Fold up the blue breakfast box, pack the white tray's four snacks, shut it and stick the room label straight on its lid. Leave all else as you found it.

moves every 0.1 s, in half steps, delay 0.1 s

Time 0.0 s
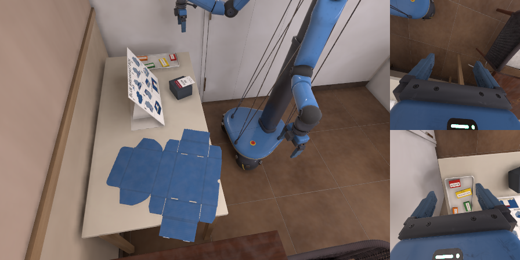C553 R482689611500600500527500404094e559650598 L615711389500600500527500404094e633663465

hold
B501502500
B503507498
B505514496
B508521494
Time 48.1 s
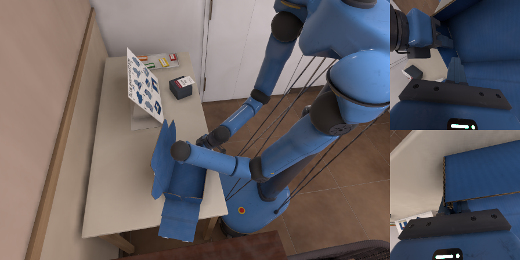C553 R505743398449586508484500401013e589691452 L498724387510588547440543432000e569688348

L506524556507488497500
hold
hold
L498500498500500500500
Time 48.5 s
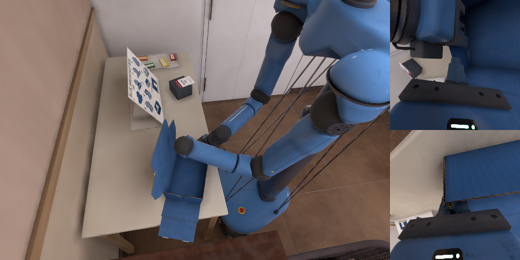C553 R505743398449586508484500401013e589691452 L499728397508586551447547429000e571688350

hold
R500502500500500500508 L500502502
L499510504
L499520506500498500500
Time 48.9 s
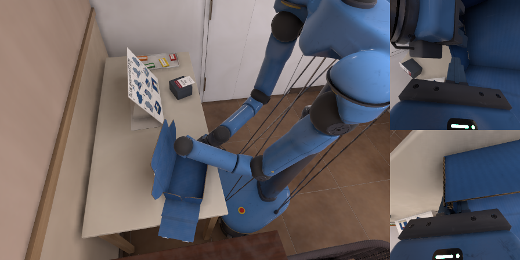C553 R505743398449586508484500401013e589691452 L499728397509586551447547429000e571688350

L499526504
L500532502
R500500500500500500508 L500532502
hold
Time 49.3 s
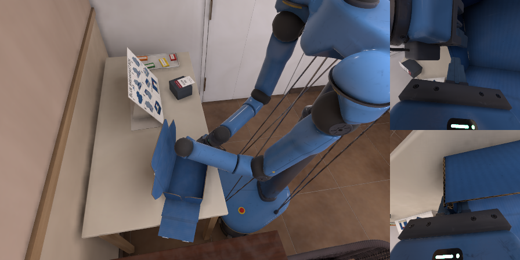C553 R505743398449585508484500401014e589690452 L499729398508585552447548430000e571688350

R498500500500498500508
hold
hold
hold
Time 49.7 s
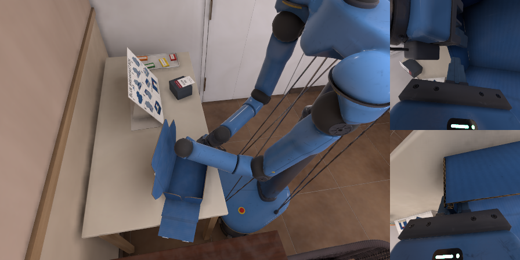C553 R506743398449585508485500401014e589691452 L499730398508584553447549430000e571688350

hold
hold
hold
hold
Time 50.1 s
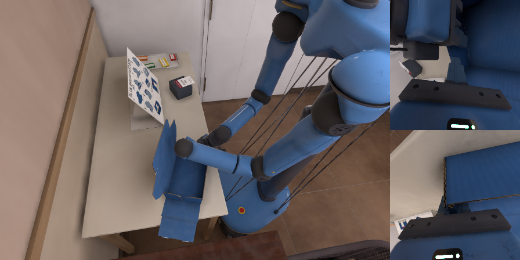C553 R506743398449585508485500401014e589691452 L499730398508585553447549430000e571688350

R498500500500500498490 L499508504
L498488498
L494466466
L489452427496498501500
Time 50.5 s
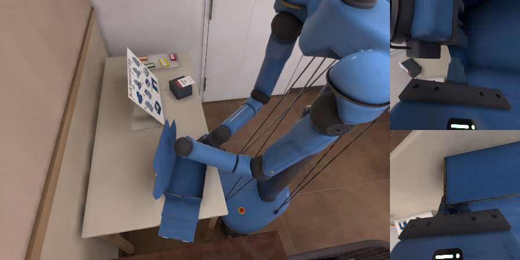C553 R505743398449586508485500401014e589691452 L498728397509585551448548429000e571688350

L490464402486490499500
R500500500 L489482396478484500500
R497500506500500500500 L490494400474480499500
R495500515 L489498408470476498500
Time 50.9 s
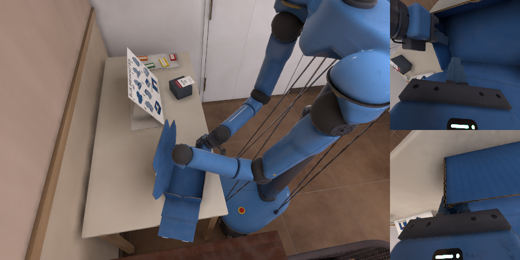C553 R505743398449586508485500401013e589691452 L496721376504591542454539420000e570688347

R494500533500498500500 L490500425469474500500
R493500550500496500500 L491500441469472502500
R492500564500494500500 L494498454469472502500
R492500576500494500500 L498498465471472501500
